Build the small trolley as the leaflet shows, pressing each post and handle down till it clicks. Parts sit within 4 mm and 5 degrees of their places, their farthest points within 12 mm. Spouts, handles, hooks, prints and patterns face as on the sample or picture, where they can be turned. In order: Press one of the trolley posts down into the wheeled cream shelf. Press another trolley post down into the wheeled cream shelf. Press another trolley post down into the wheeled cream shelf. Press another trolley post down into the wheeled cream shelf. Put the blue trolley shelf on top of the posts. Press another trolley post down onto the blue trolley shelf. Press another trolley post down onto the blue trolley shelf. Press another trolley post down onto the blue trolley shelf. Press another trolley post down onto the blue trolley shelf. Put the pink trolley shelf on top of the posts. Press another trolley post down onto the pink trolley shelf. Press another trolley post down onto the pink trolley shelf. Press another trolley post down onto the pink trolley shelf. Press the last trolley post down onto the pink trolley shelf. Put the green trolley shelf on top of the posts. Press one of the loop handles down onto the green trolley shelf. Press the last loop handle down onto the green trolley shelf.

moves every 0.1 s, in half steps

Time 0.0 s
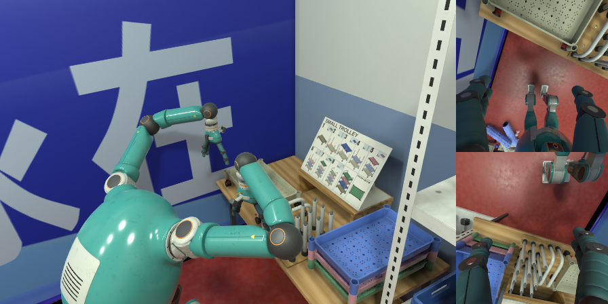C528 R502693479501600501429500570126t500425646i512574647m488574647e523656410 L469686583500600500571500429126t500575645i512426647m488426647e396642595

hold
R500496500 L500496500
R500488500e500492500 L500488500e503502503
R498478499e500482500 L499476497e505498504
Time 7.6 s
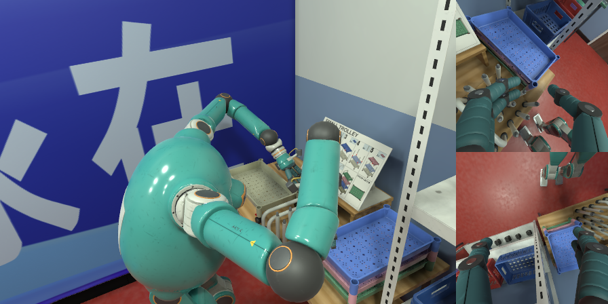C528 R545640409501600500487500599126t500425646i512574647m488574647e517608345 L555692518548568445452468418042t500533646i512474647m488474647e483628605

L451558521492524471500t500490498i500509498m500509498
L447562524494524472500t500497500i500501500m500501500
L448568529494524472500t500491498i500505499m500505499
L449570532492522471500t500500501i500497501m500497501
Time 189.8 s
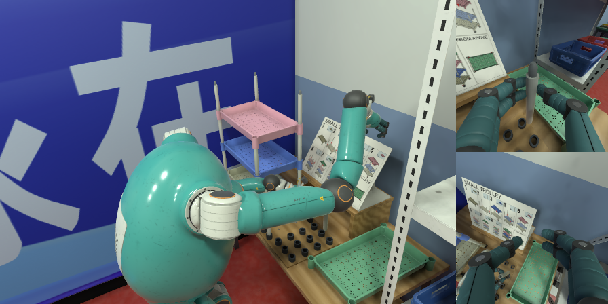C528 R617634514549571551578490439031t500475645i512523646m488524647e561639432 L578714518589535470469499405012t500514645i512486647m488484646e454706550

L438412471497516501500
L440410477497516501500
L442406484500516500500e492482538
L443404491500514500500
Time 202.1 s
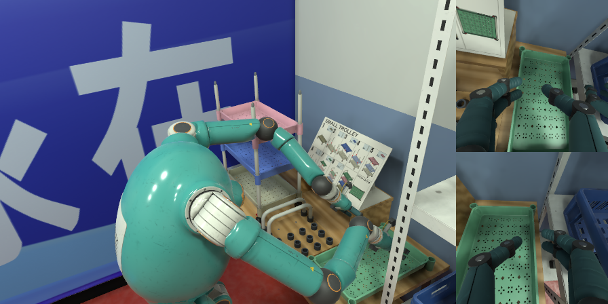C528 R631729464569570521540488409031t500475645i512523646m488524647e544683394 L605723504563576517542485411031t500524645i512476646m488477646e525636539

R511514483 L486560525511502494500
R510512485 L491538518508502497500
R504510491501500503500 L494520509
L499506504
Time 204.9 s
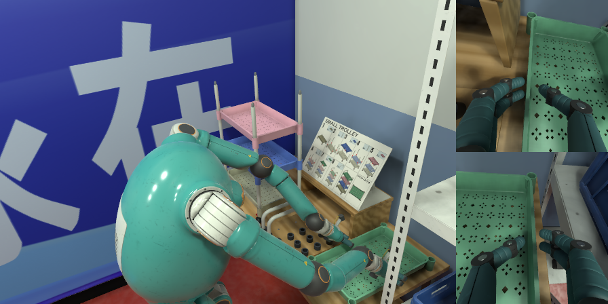C528 R633761462568570521540488409022t500480645i512520646m488519646e540688406 L602762508566572521540489409022t500519645i512480646m488480646e517667524

R500536500t500515494i500488496m500488496 L500540500t500485494i500512496m500512496
R500522500t500503501i500497501m500496501 L500524500t500497501i500504501m500503501
R500512500t500500503i500499502m500498502 L498512499t500500503i500501502m500501502
Rt500498503i500505502m500500502 Lt500502503i500495502m500500502
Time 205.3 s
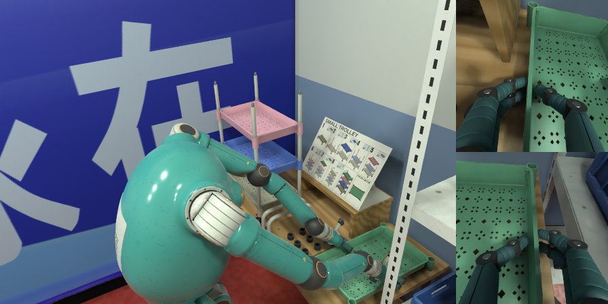C528 R633765462568571521540489409013t500485645i512516646m488513647e540689411 L602767508566572521540489409012t500514645i512485647m488485646e514673519

Rt500503501m500496500 L500502500t500497501m500504500
Rt500505500m500495500 Lt500495500m500505500
Rt500504500m500495500 Lt500495500m500504500
Rt500505500i500501500m500495500 Lt500495500m500504500
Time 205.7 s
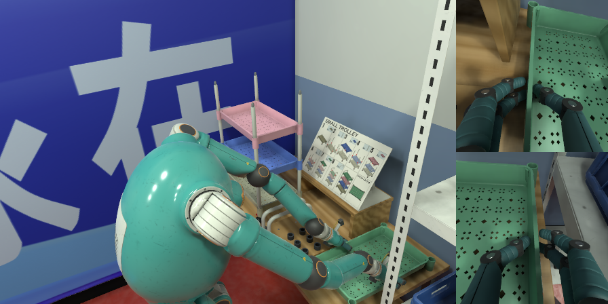C528 R633765462568571521540489409008t500490646i512519647m488509647e540689411 L602767508566572521540489409007t500509646i512482647m488489647e514674518

Rt500505500m500495500 Lt500495497i500505498m500504498
Rt500514493i500488496m500489495 Lt500480488i500518493m500516492
Rt500528482i500476490m500477487 Lt500468477i500528487m500527485
Rt500536471i500469484m500468479 Lt500465473i500527486m500531482
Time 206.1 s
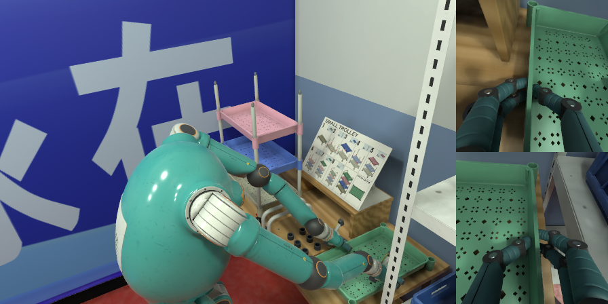C528 R633766462568571521540489409000t500494644i512514645m488507647e540689411 L602767507566572520540489409000t500506644i512489644m488491646e514674518

Ri500473486m500469479 Lm500531482
R501496498t500535473i500472486m500467479 L499496502
R499482497 L499482502
R499464497 L501462503
R499442497 L499440502
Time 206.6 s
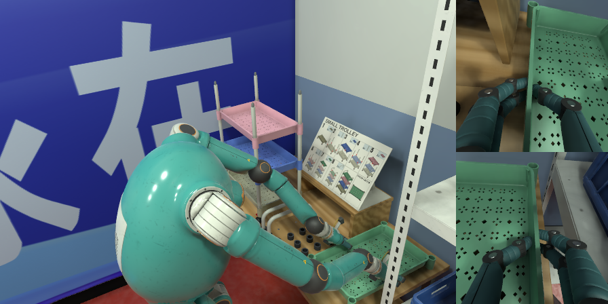C528 R633762462568571521540489409000t500494644i512513645m488507646e540689407 L602763507566572521540489409000t500506644i512489644m488491646e516670522

R497424497e509488445 L494422500
R493408495e511482440 L490408498
R488400493e513478440 L486400497e526406549
R487396490 L483396495
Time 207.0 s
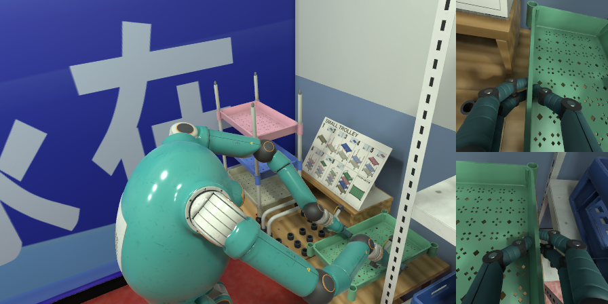C528 R631743461568570521540489409000t500494644i512513645m488507646e541686396 L601745507567572520540489409000t500506644i512489644m488491646e522652534

R487394490 L483392495
R487394490 L483394493
R488392491e519464462 L483394493502498501500
R488392491498498499500e523460468 L483394495
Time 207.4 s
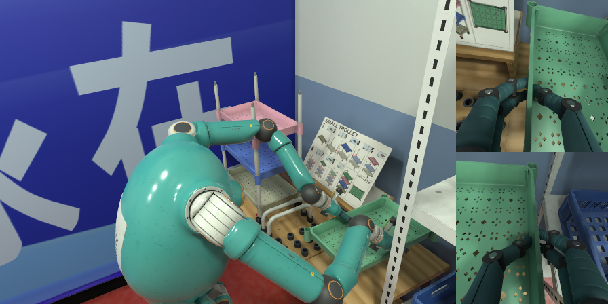C528 R628721460568570521540489409000t500494644i512513645m488507646e544680387 L598722505566572521540489409000t500506644i512489644m488491646e524634541

R488392493e521460474 L483394495e496414520
R488392493e521460480 L483392495500498500500e491414518
R490392492500498500500e523456485 L483392495e487418516
R490392494e524456488 L482394497499498502500e483424515
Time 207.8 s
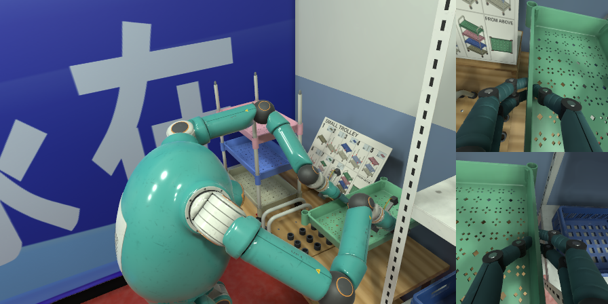C528 R625699459567570522541489410000t500494644i512513645m488507646e548672382 L594700504566572521541489409000t500506644i512489644m488491646e523617545

R491392494e526454495 L482394497499496502500e482426514
R493392497498498499500e526452499 L484394498500496500500e479428511
R494390498m500467478e525448503 L484392498
R494390498500496500500e526446506 L483392500500496500500
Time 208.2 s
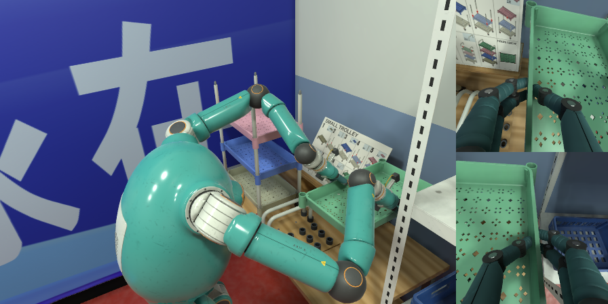C528 R623676459567570523543489410000t500494644i512513645m488507646e554662382 L591677503566572522543489410000t500506644i512489644m488491645e518601548

R494390498e524446510 L483394500
R495394502497496501500e526446517 L484396502501494503500
R498388506498494499500e524440520 L485392505502492501500
R500390506500494500500e524440522 L483394504500492500500
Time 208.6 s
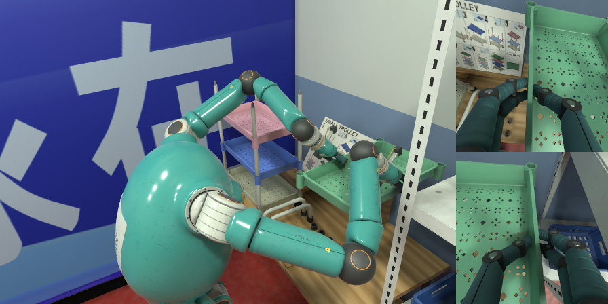C528 R621653460566571526547489412000t500494644i512513645m488507646e559651385 L588655503565572525546489412000t500506644i512489644m488491645e512588548

R500390506500494500500e522436526 L483392504500492500500
R502392512498494499500e520434531 L484394507500492500500
R506390517498492499500 L487392510500490500500
R508392523500490500500 L486394514500488500500
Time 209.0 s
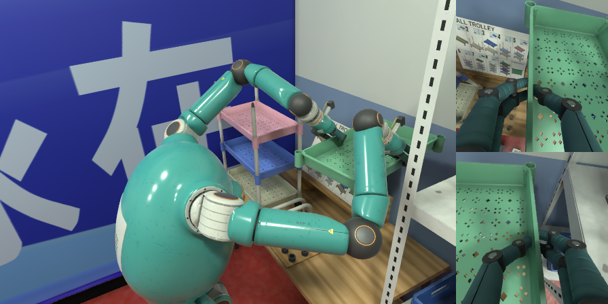C528 R621631463564571530552489415000t500494644i512513645m488507646e563637392 L585632504563572529552489415000t500506644i512489644m488491645e506578548

R509394525500488500500 L486394514500488500500
R512392529499486497500 L487394516500486500500
R517396534499486497500 L490398520500484500500
R520414538500486500500 L492416520502484501500
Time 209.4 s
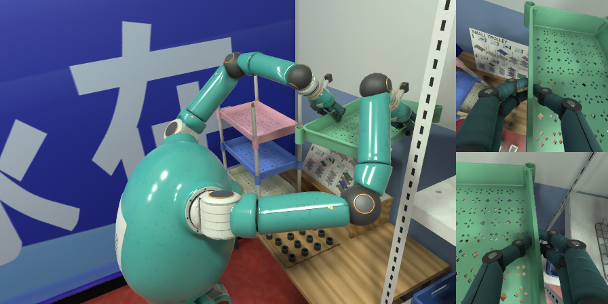C528 R623609471561571536560489421000t500493644i512513645m488507646e565622403 L583610507560572535560489421000t500506644i512489644m488492645e501571545

R520434536500486500500 L494434521502484501500
R521444534499488497500 L496444520500484500500
R520448531499488497500 L497448518500486500500
R514466518 L497466512
